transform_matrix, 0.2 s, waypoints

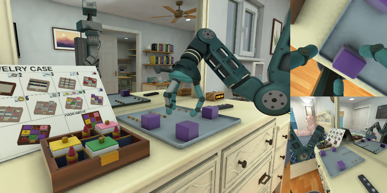R 342 187 111, 10 12 -99, 8 -99 -11, 74, tips 0 -46 152, 39 23 152, -39 22 152. Base. Camera -12 586 238, 79 -59 -15, -60 -80 -2
matrix: 0.991 0.083 0.102 0.342 0.071 -0.991 0.116 0.187 0.110 -0.108 -0.988 0.111; gripper: 0.074; thumb: 0.000 -0.046 0.152; index: 0.039 0.023 0.152; middle: -0.039 0.022 0.152
base: 0.000 0.000 0.000

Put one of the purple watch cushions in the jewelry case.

matrix: 0.992 0.074 0.101 0.337 0.063 -0.992 0.108 0.154 0.109 -0.100 -0.989 0.101; middle: -0.039 0.023 0.152
base: 0.000 0.000 0.001
